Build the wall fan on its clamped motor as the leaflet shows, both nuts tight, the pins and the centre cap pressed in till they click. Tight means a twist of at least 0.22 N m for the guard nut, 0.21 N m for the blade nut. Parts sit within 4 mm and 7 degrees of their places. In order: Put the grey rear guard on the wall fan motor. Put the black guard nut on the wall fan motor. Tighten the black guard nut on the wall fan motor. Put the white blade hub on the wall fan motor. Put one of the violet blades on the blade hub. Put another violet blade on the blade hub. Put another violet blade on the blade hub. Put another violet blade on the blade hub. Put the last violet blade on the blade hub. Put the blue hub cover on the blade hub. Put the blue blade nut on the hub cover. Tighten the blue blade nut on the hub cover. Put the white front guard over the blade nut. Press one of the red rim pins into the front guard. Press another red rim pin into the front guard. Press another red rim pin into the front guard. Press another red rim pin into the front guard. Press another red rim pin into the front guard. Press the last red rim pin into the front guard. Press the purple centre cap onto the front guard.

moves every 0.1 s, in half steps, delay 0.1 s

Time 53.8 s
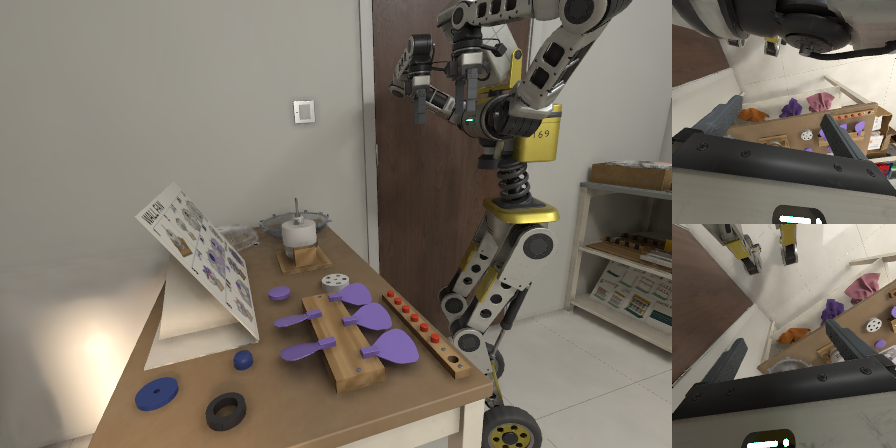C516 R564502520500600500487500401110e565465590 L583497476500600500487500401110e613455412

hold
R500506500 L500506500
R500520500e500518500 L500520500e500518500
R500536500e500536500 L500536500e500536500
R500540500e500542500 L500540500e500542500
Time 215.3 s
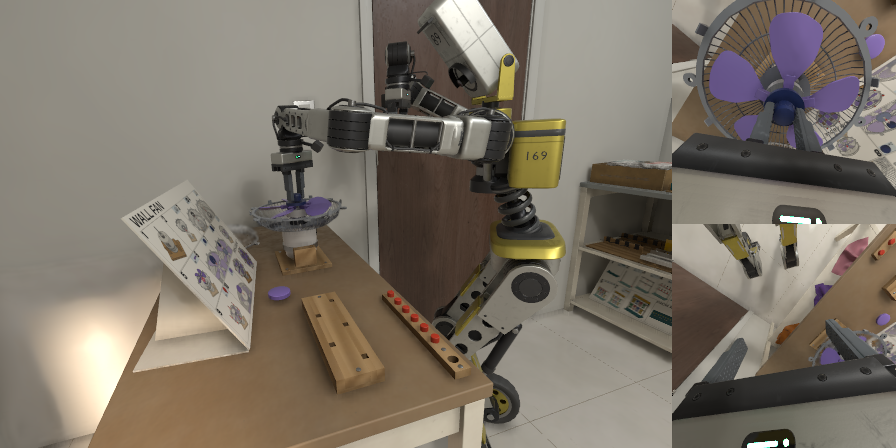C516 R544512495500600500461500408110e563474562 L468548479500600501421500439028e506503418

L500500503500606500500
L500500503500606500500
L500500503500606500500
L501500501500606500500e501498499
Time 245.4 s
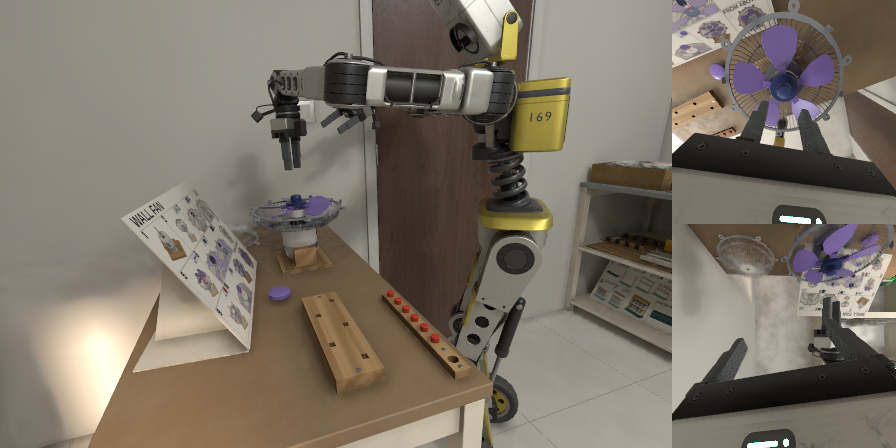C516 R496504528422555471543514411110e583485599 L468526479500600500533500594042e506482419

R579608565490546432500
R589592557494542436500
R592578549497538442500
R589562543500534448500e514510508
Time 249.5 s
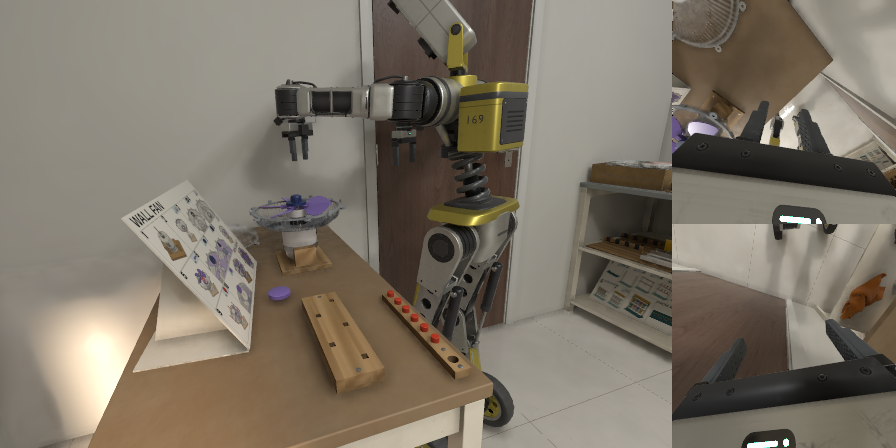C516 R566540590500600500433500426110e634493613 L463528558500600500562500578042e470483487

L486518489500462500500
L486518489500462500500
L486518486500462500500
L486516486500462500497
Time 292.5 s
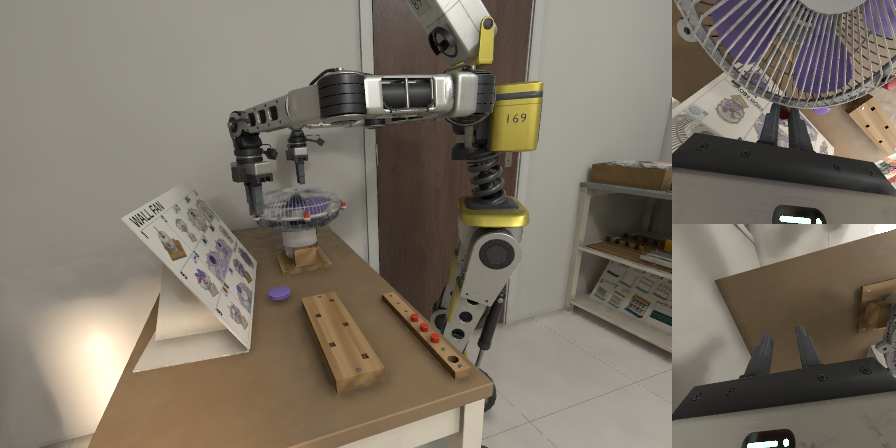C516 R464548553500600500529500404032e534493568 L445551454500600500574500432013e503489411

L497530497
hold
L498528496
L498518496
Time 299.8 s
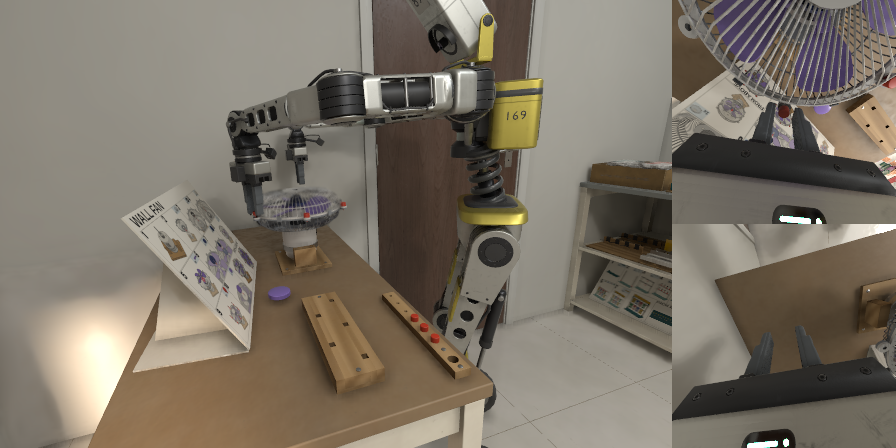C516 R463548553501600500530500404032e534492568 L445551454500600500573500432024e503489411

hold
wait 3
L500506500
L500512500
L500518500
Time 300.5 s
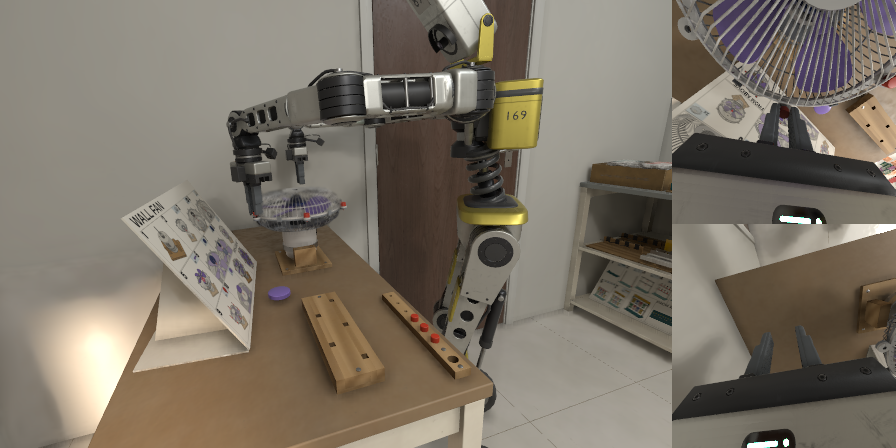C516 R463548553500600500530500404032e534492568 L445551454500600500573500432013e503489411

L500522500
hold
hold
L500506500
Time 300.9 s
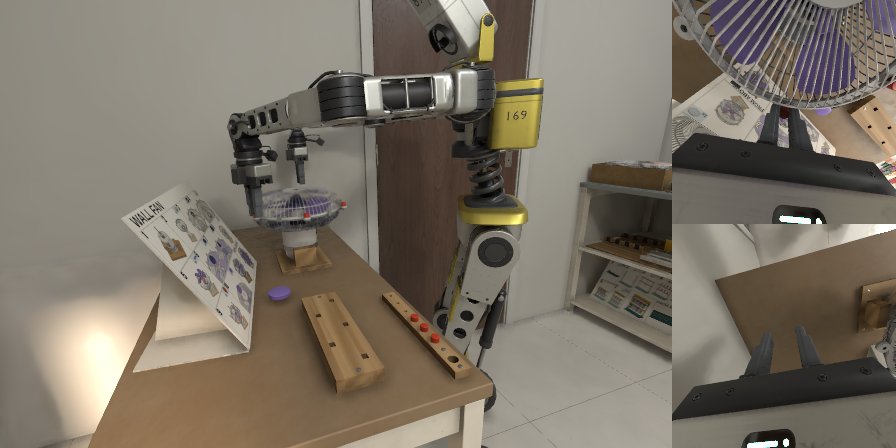C516 R464548553500600500530500404032e534492568 L445552454500600500573500432013e503490411

L500500500
hold
hold
hold
L500500500501500499511
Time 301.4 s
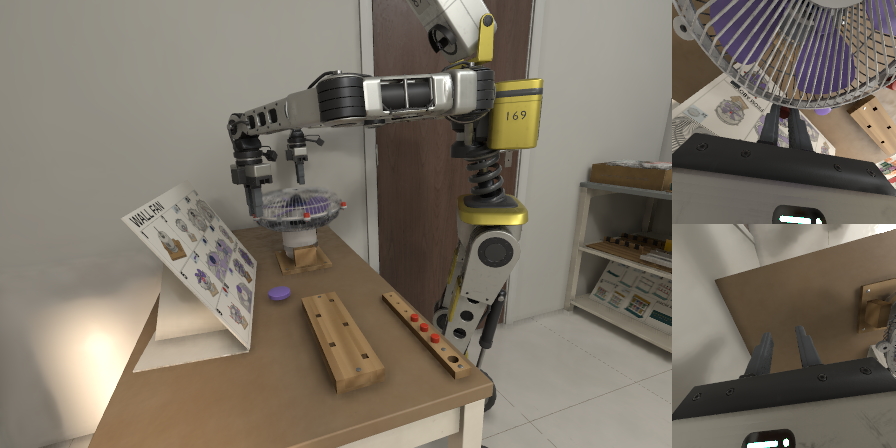C516 R463548553501600500530500404032e534492568 L445552454500600500573500432013e503490411

hold
hold
hold
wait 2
L500474500
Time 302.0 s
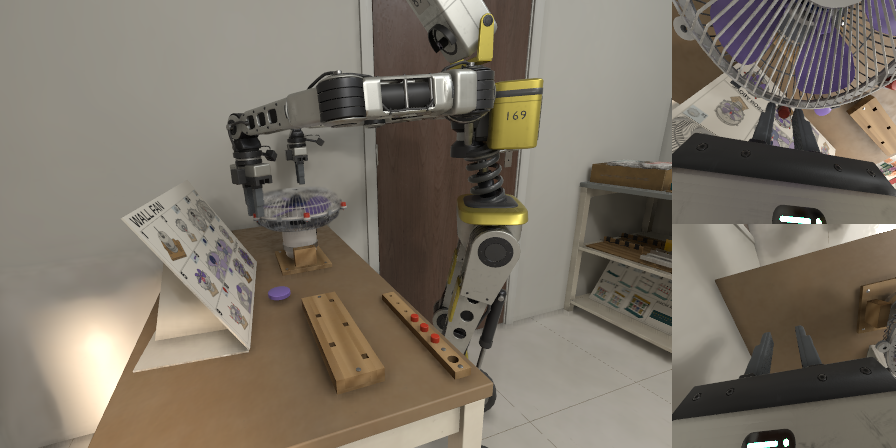C516 R463548553501600500530500404032e534492568 L445552454500600501573500432024e503490411

L504450496500504500500
L528450480500512500500e516472466
L553466462500522500500
L568490446500526500500
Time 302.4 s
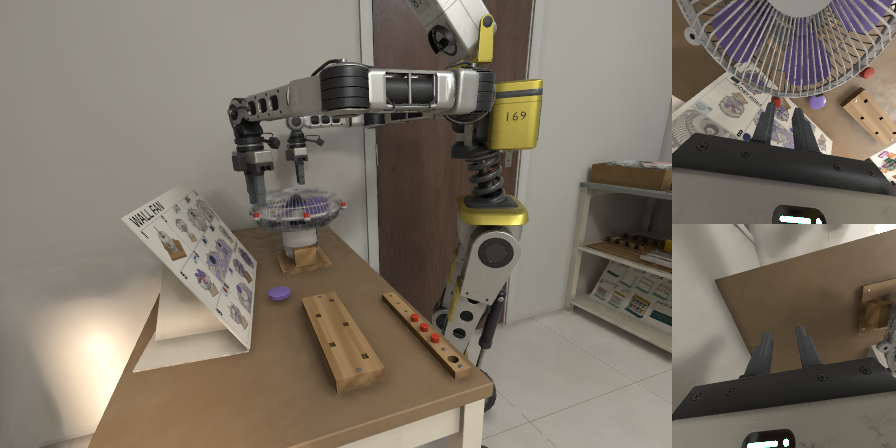C516 R463548553501600500530500404032e534492568 L449543451500600500569500427024e504486408

L577514440500526500500
L581532439499526499500
L581540442499526499500
L578540442499526499500
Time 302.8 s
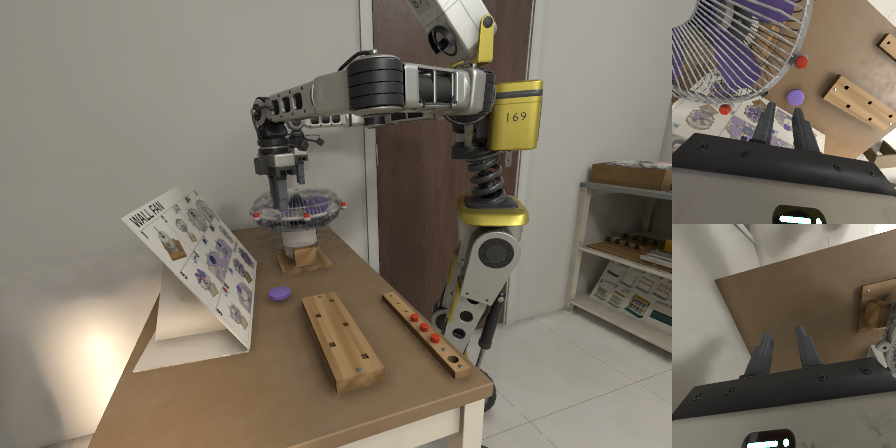C516 R463548553501600500530500404032e534493568 L466547438500600500553500415024e516487390

L578542442500526497500
L578542442501526499500
L578540442500526500500
L577540443500526500500
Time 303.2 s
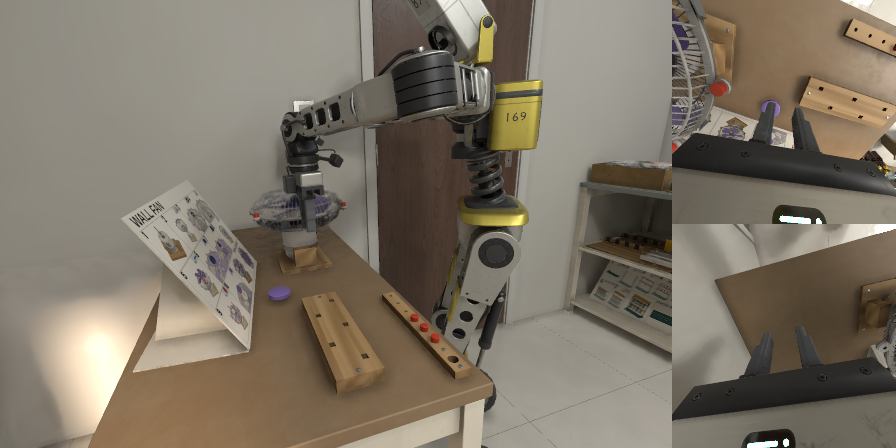C516 R463548553501600500530500404032e534493568 L485557424500600500532500405024e536490374

L577542443501526499500
L575542442500526497500
L575540442499524499500
Re499500499 L577540443500524500500e587494481
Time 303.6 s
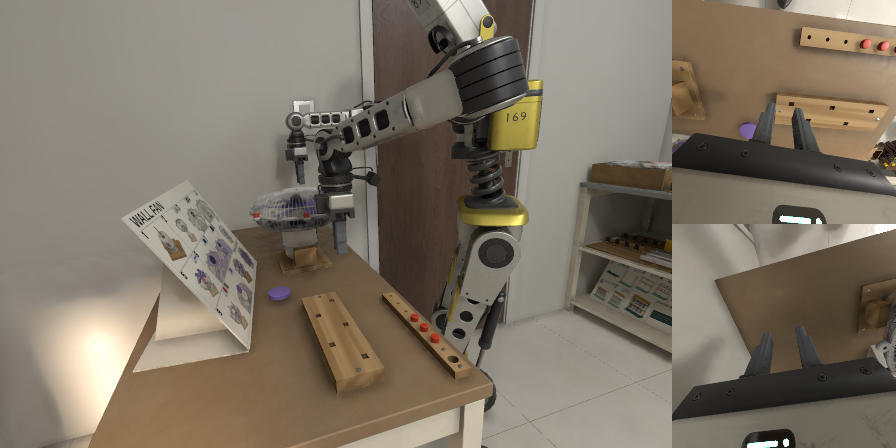C516 R463548553501600500530500404032e534493568 L502566411500600500513500401024e554489367

L577540443500526500500e587494484
L577540443500526500500
L575540442500526500500
L575540442500526500500
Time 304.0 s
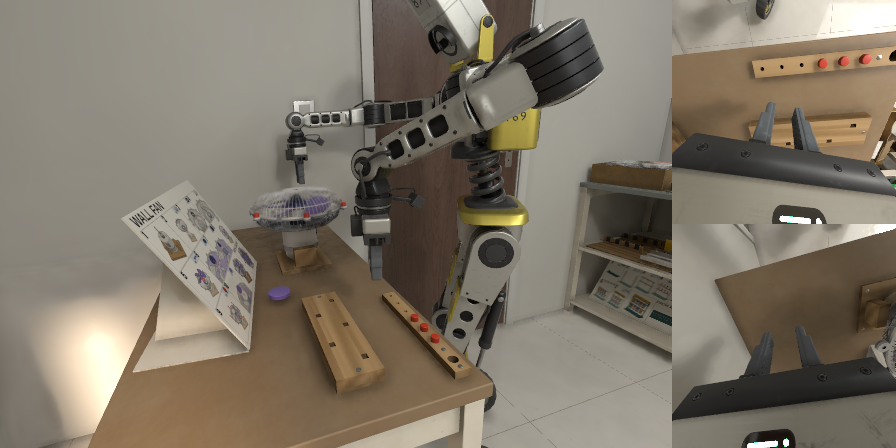C516 R463548553501600500530500404032e534492568 L517574399500600500495500400024e569487365

L571538446500524500500e561478506
L554536461500518500500e535492506
L533534474500512500500e514498503
L515520487
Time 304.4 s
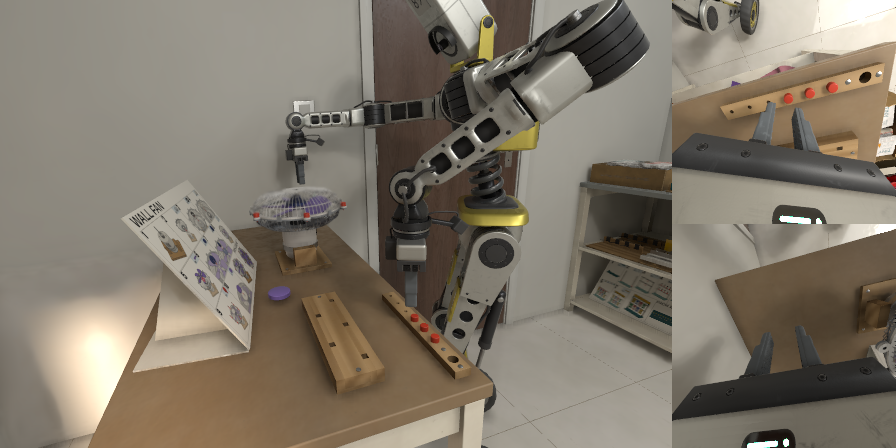C516 R463548553501600500530500404032e534492568 L531584389500600501478501402024e582483365

hold
hold
L499500501
L499504501
L497516500
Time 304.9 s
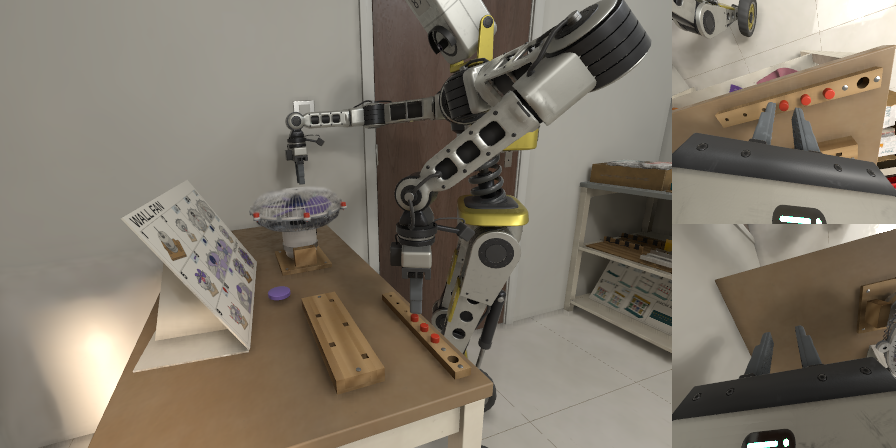C516 R463548553500600500530500404032e534492568 L532584388500600500478500402024e582482365

L496528502497500500500
L497528500
L500520500
L500510500
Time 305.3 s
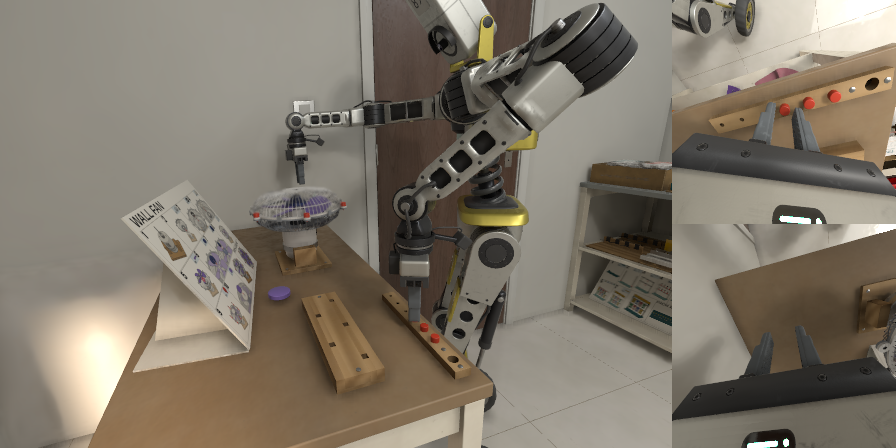C516 R463548553501600500530500404032e534492568 L531589388500600499478499402024e577484365

hold
hold
L500500500500500500475
hold
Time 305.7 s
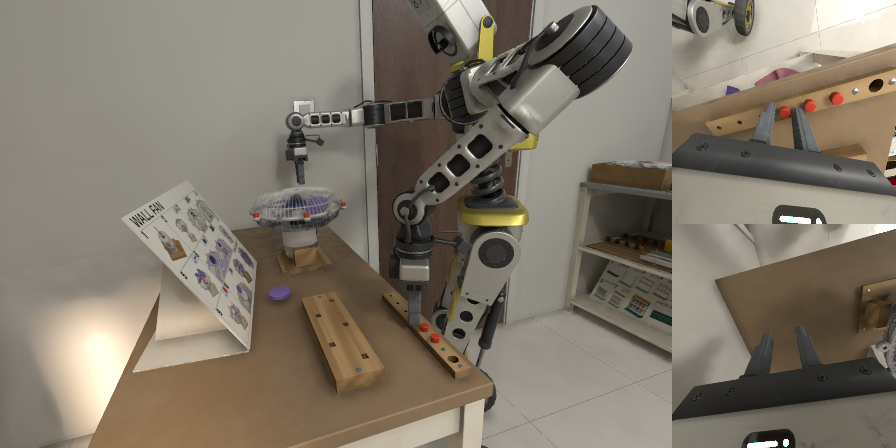C516 R463548553501600500530500404032e534492568 L531590388500600499478499402014e576484365

hold
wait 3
L500470500
L494440506
L472432529e518496501
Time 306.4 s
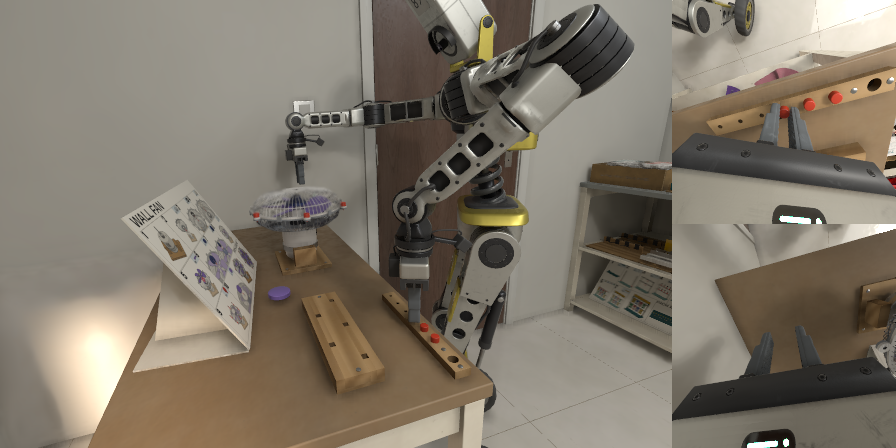C516 R463548553501600500530500404032e534492568 L531586388500600499478499402013e580482365

L447438552e477516498
L434446567
L431450572
L429450571
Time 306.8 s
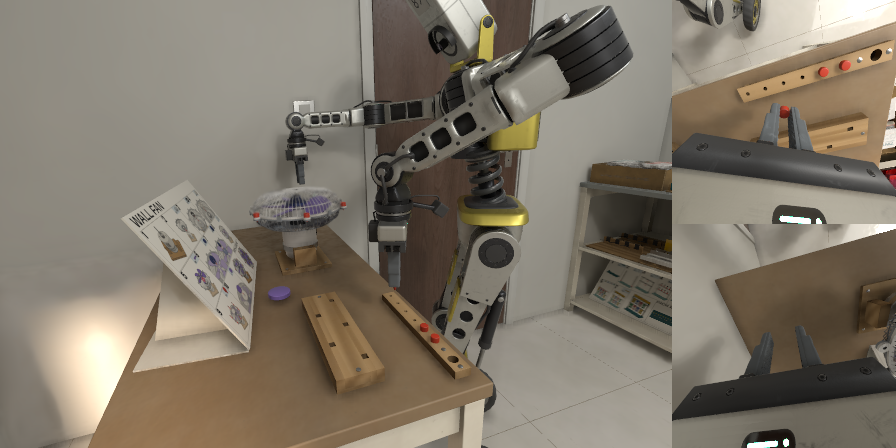C516 R463548553501600500530500404032e534492568 L519573400500600499478499402013e571486365

L429450571
L429450571
L429450571
L431450569
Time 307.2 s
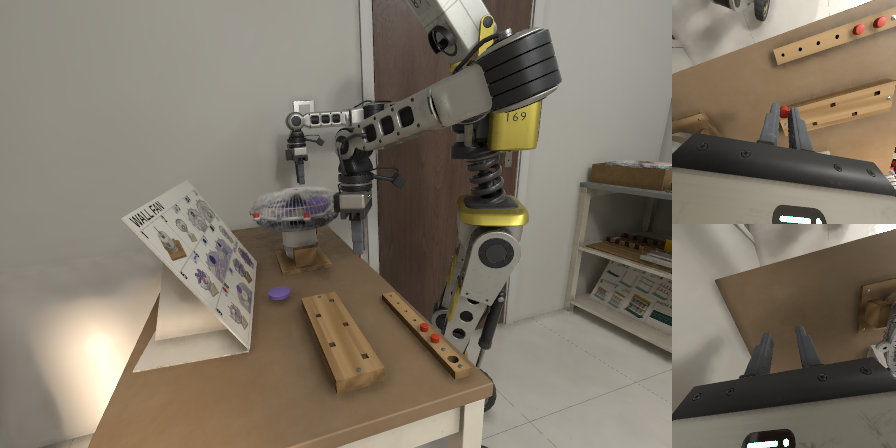C516 R463548553501600500530500404032e534492568 L506563414500600499478499402013e556488366

L431450569
L431452569
L429450571e411492550
Re501498501 L429450571e416484556
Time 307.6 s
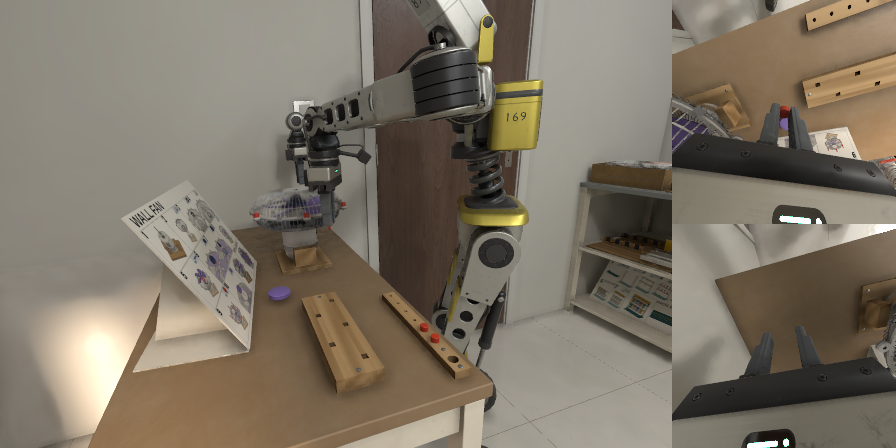C516 R463548553500600500530500404032e534492568 L488550432500600499478499402013e530489377

L429452571e423484560
L431452569e431484564
L429452571e432480574
L425462572
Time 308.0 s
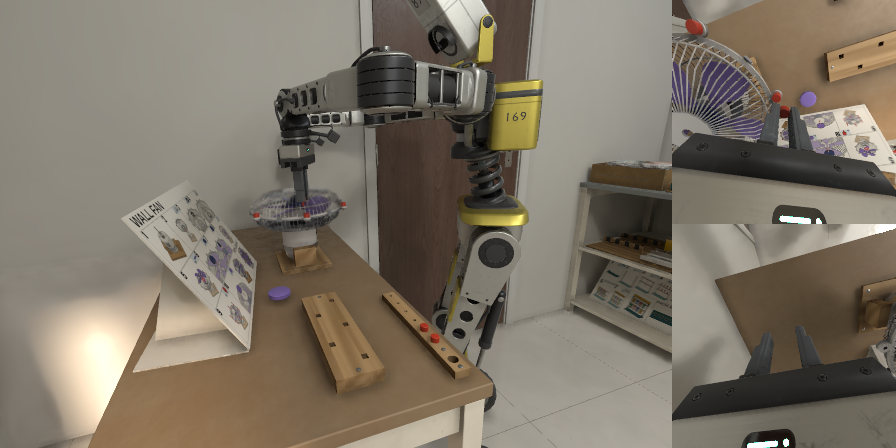C516 R463548553500600500529500404032e534492568 L475540446501600499478499402013e517486388

L425476575
L424488577
L421496577
L420502578
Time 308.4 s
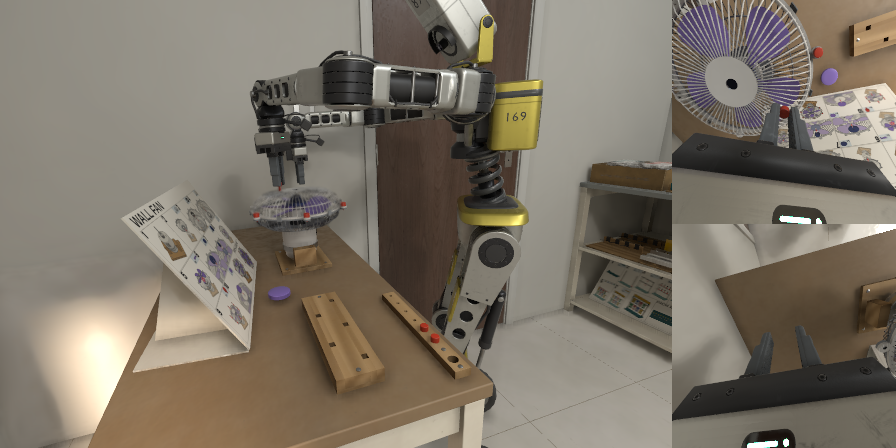C516 R463548553500600500530500404032e534492568 L458534463501600499478499402013e504484408

L422510575
L433520564
L446528551
L454530542
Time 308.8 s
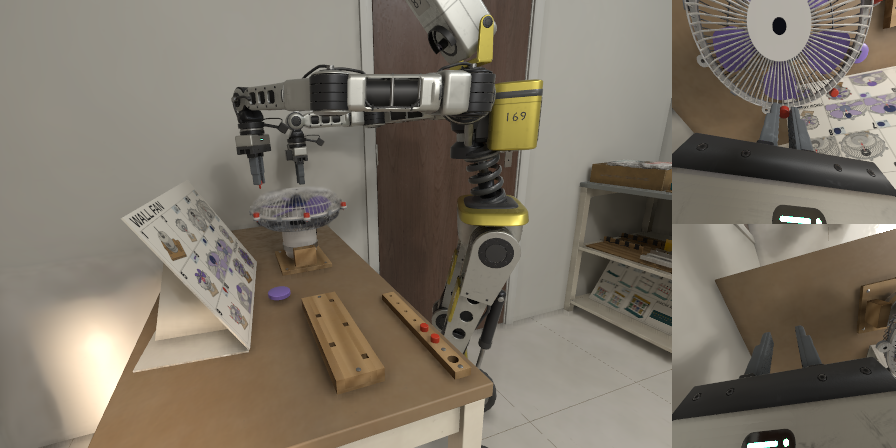C516 R463548553500600500530500404032e534492568 L441536481501600499478500402013e497485439

L468540530
L482550516
L490536504
hold
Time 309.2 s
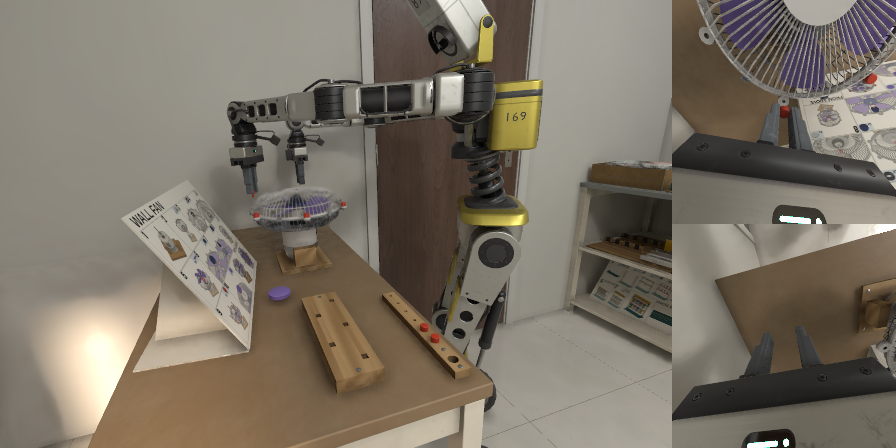C516 R463548553500600500530500404032e534492568 L436544486501600499478499402013e498489451

hold
hold
L499514499
L499526499
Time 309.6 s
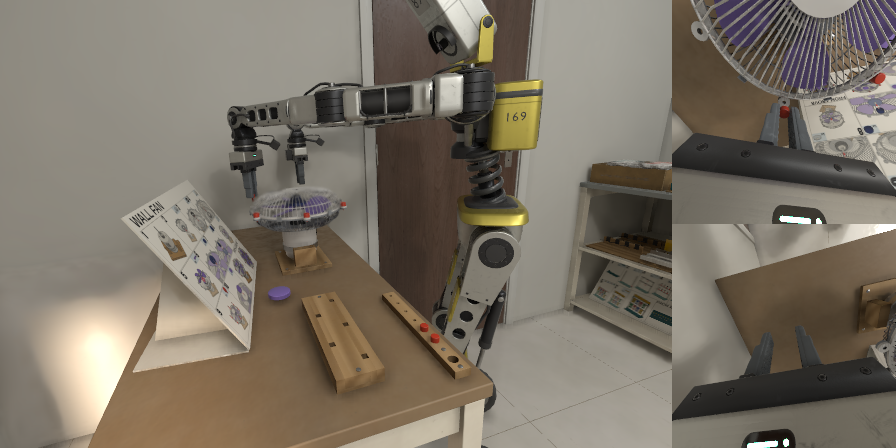C516 R463548553501600500530500404032e534492568 L435546486500600499478499402013e498490452

L500528500
L499522499
L497524497
L499526499
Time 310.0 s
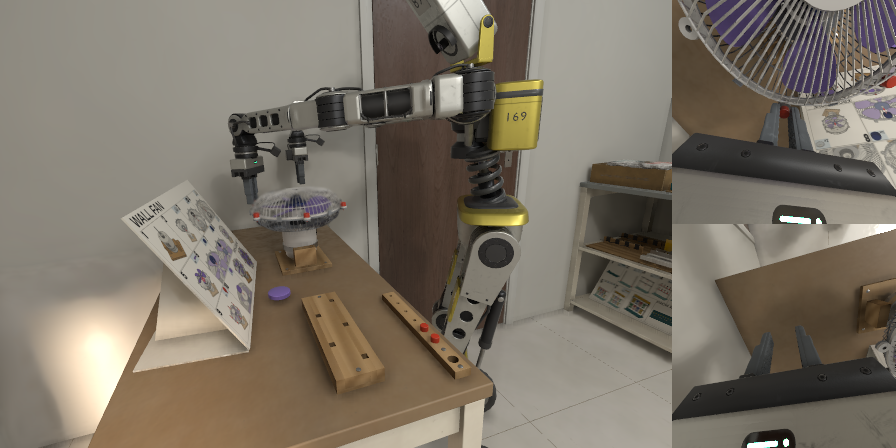C516 R464548553500600500530500404032e534492568 L435551487500600500478500403013e499492453

L499522499
hold
L497506497
L497500497
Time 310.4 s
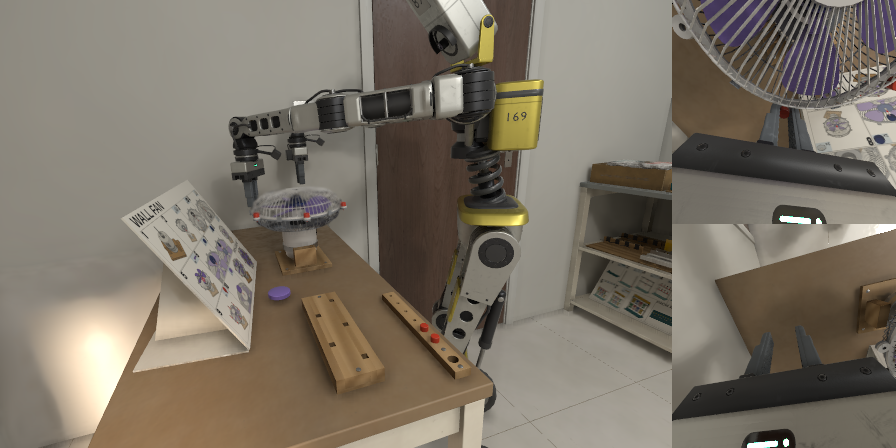C516 R464548553500600500530500404032e534492568 L435552487500600499478499402013e499493454

hold
hold
hold
L497500497500500500511
hold
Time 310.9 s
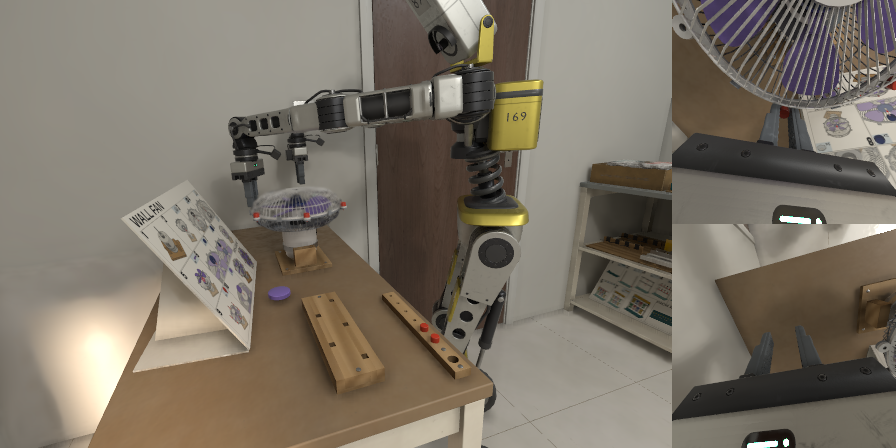C516 R463548553501600500530500404032e534492568 L435552487500600499478500403013e499493454

hold
hold
hold
hold
L500474500
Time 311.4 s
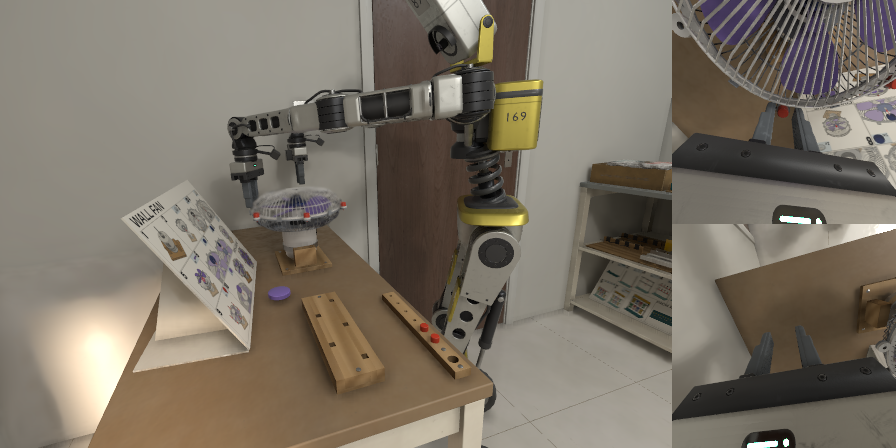C516 R463548553501600500530500404032e534492568 L435552486500600499478500402024e499493454

L503448497500502500500
L514448486500510500500e489468442
L525460471500516500500e491470417
L533466463500518500500
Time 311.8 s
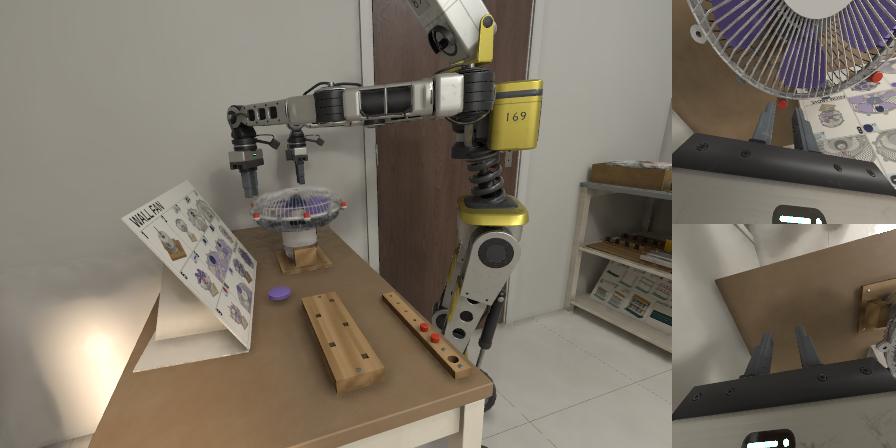C516 R463548553500600500529500404032e534492568 L437543484500600499473499404024e497487443

L546470452501520499500
L561476439501526499500
L569486428501528499500
L572494422501530499500
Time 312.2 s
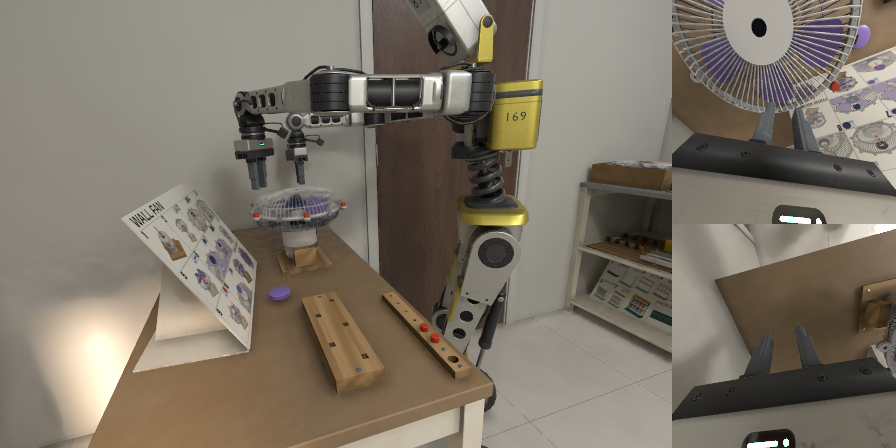C516 R463548553501600500530500404032e534492568 L446537474500600499459499409024e499485425

L572500422499530499500e543500394
L575506422499530499500e549500403
L573514423500532497500e553502413
L570524424500532497500
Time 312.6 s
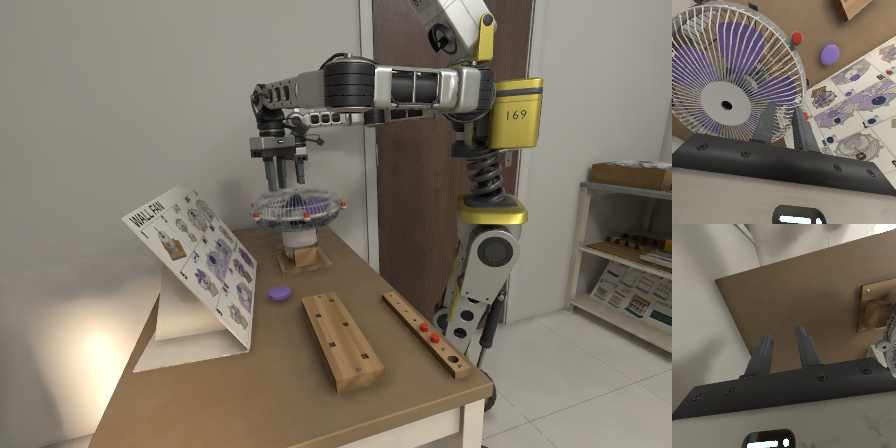C516 R463548553500600500530500404032e534491568 L462537457499600500439499420024e508485401

L569532425500530497500
L569540428500530497500
L568544429500532500500
L568546429500530500500
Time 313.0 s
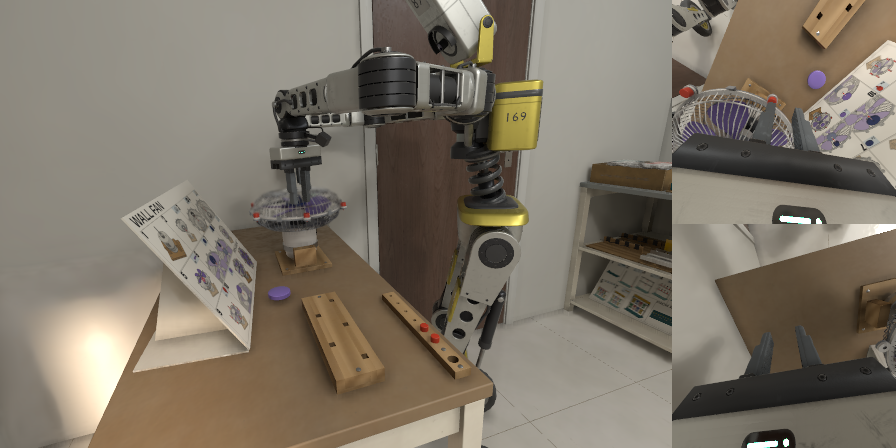C516 R463548553501600500530500404032e534492568 L479545439500600500420500440024e526488380

L566544431499530499500
L565544429500530497500
L565544429501530499500
L566544431500530500500
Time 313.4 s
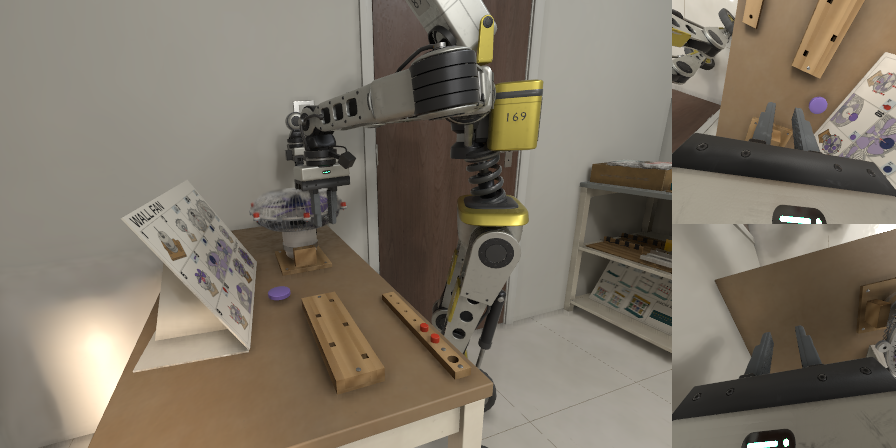C516 R463548553501600500530500404032e534492568 L492554425500600500410500457024e540490372

L566544431500530500500
L568544429500530500500e589492480
L568544429499530499500e586490488
L566544431500530500500e582486495
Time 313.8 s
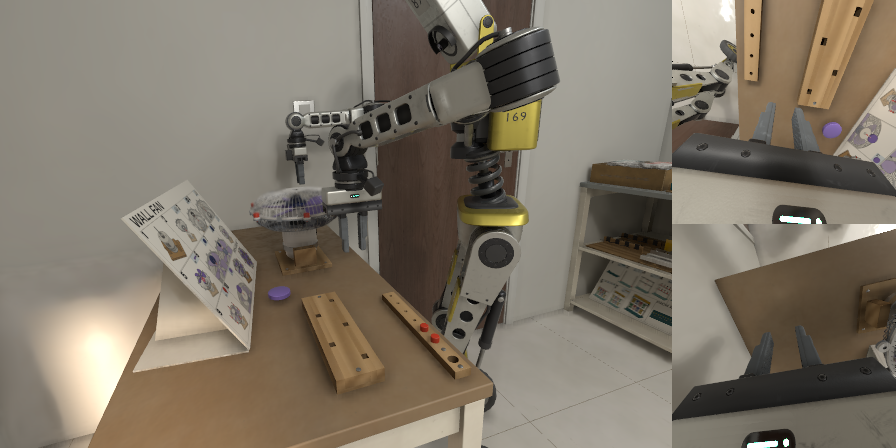C516 R463548553501600500530500404032e534492568 L509565407500600500402500482024e565487365

L565544429500530500500e578480500
L565544429500530500500e571480504
L566544431500530500500e562478507
L566544431500530500500e553478509
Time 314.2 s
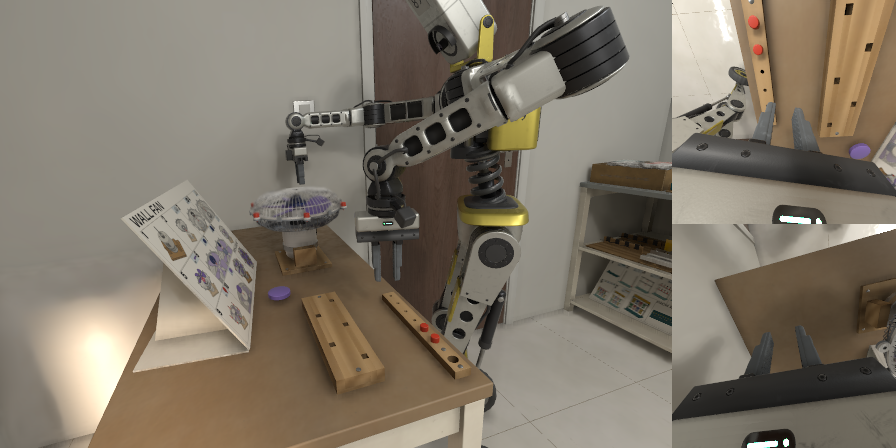C516 R463548553501600500530500404032e534492568 L522574393500600500400500502024e578484365

L555540442500526500500e531486508
L536538462499516499500e511498503
L519528480499508499500
hold
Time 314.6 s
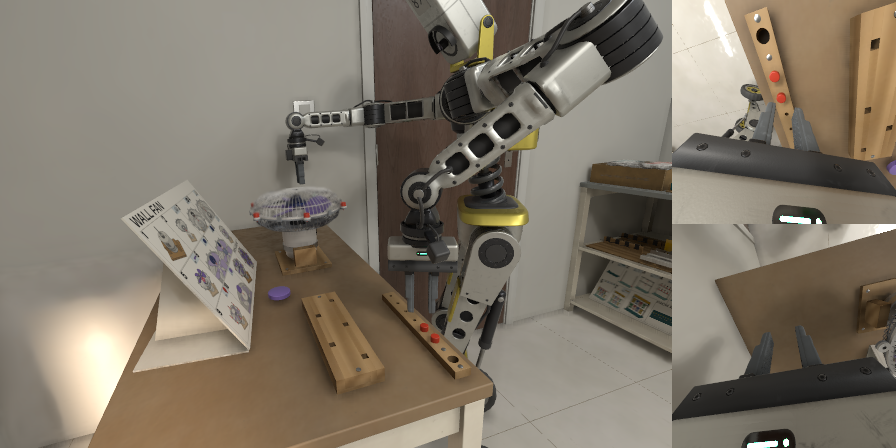C516 R463548553500600500530500404032e534492568 L533583381500600500402500520024e586481366

hold
hold
hold
hold
L497516500
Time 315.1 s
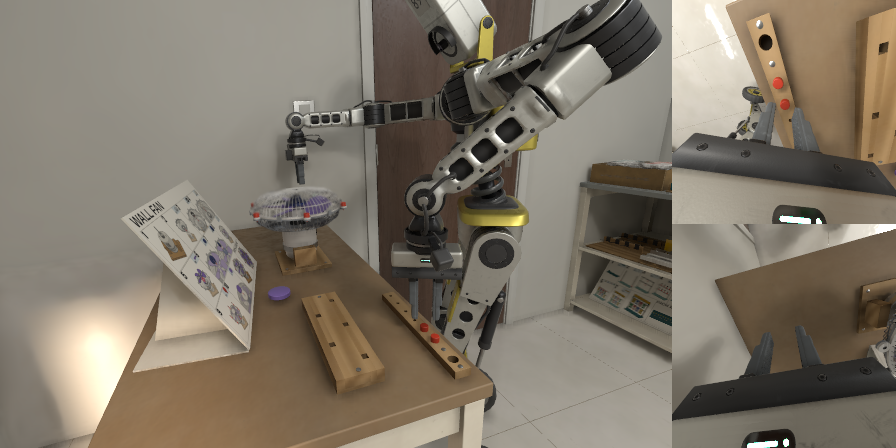C516 R463548553501600500530500404032e534492568 L534584380501600500402501522024e586481366

L496530499501502501500
L497528497
L500520500
L500510500
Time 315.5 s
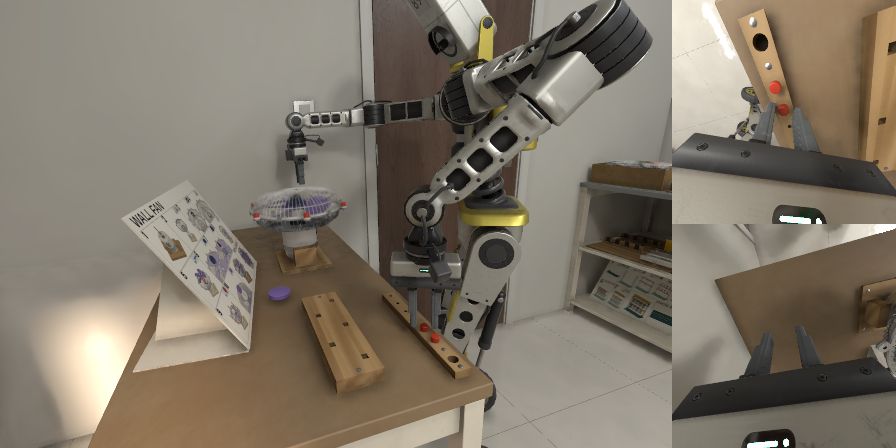C516 R463548553501600500530500404032e534492568 L534590380500600501403500523024e581483365

hold
L500500500
L500500500499500501475
hold
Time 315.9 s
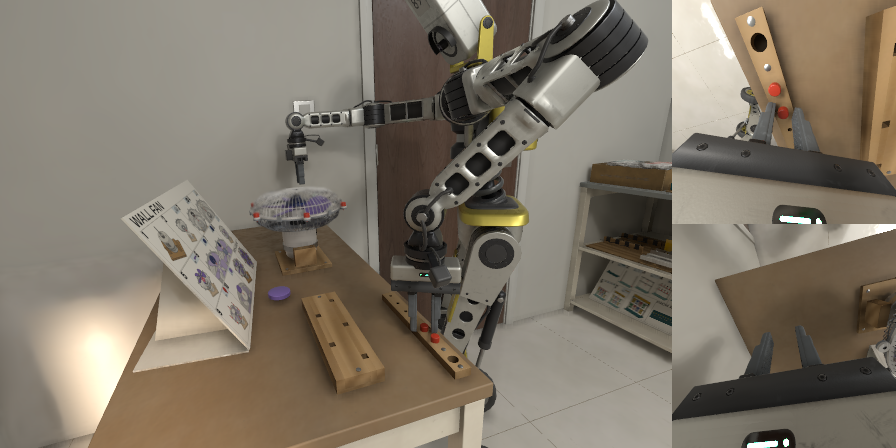C516 R463548553501600500530500404032e534492568 L533590380500600500403500523024e581483365

hold
hold
hold
hold
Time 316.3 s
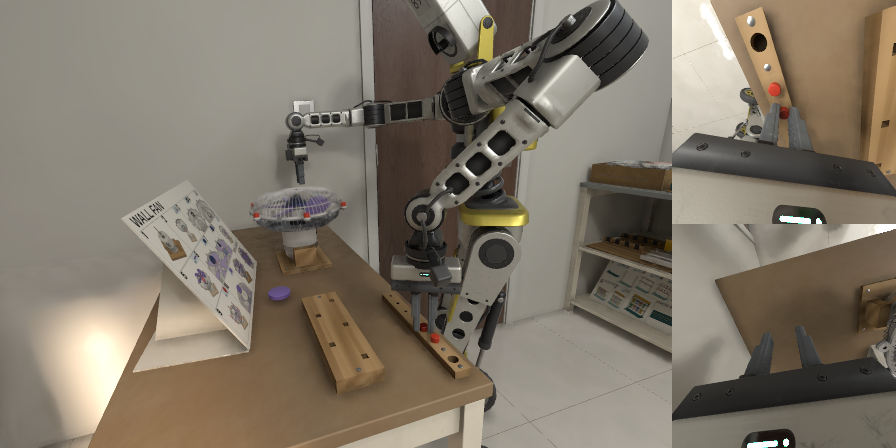C516 R463548553501600500530500404032e534492568 L533590380499600500403499523014e581483365

L500472500501498499500
L497444506500496500500
L478436529500494500500e521490504
L454442553500492500500e491508497
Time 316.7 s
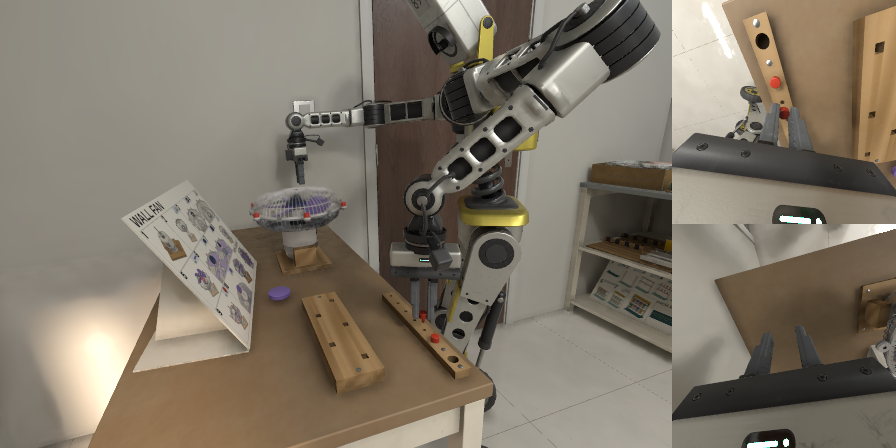C516 R463548553501600500530500404032e534492568 L533583381499600500402499521014e585480366

L442448566500490500500e462514494
L439452572501490499500e446522493
L439454575501492499500
L438456573500492500500
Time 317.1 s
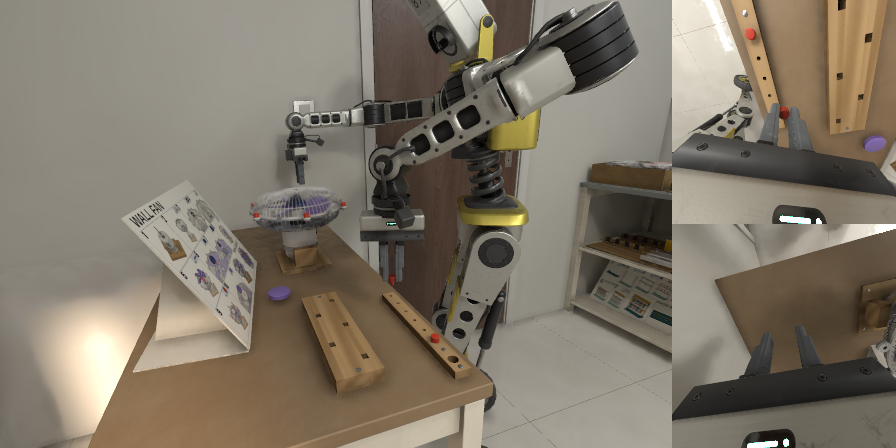C516 R463548553500600500530500404032e534492568 L518570398500600500401500513013e575484365

L438456573500490500500
L439454575500490500500
L444454576500492500500
L448454578500492500500
